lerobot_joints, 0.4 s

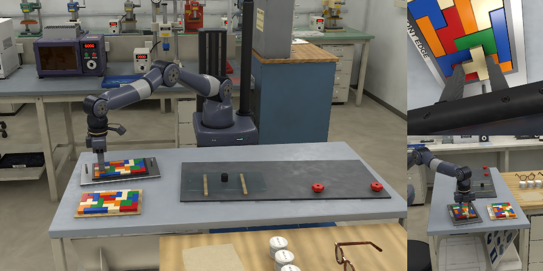R joints 46 73 21 0 86 -144, 525 -489 39, 0 0 -100, 99 13 0, 35. Torso joints 424. Base. Camera 1923 -259 716, -92 9 -38, 10 99 0
{"j1.pos": 46.4, "j2.pos": 72.9, "j3.pos": 20.8, "j4.pos": -0.2, "j5.pos": 86.2, "j6.pos": -143.6, "grip.pos": 31, "t1.pos": 424.0, "forward.pos": 0.0, "left.pos": 0.0, "turn_left.pos": 0.0}

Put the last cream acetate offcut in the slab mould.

{"j1.pos": 46.4, "j2.pos": 73.2, "j3.pos": 20.2, "j4.pos": -0.3, "j5.pos": 86.5, "j6.pos": -143.6, "grip.pos": 45, "t1.pos": 424.0, "forward.pos": -0.1, "left.pos": 0.2, "turn_left.pos": 0.0}
